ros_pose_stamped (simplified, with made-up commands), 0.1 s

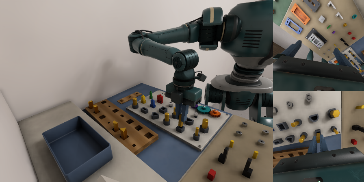R 379 -304 78, 1 0 -100, 50 87 0, 11. L 523 98 270, 0 0 -100, 0 -100 0, 110. Base. Camera 853 -295 420, -84 -31 -44, -30 95 -8
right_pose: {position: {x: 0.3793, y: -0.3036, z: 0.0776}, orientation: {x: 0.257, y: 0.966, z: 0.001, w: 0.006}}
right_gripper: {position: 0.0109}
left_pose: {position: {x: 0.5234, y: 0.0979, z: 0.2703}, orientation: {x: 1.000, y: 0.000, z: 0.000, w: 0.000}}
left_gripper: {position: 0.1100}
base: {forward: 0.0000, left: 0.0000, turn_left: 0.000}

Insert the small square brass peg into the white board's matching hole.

right_pose: {position: {x: 0.3787, y: -0.3038, z: 0.0735}, orientation: {x: 0.257, y: 0.966, z: 0.002, w: 0.001}}
right_gripper: {position: 0.0000}
left_pose: {position: {x: 0.5234, y: 0.0980, z: 0.2706}, orientation: {x: 1.000, y: 0.000, z: 0.000, w: 0.000}}
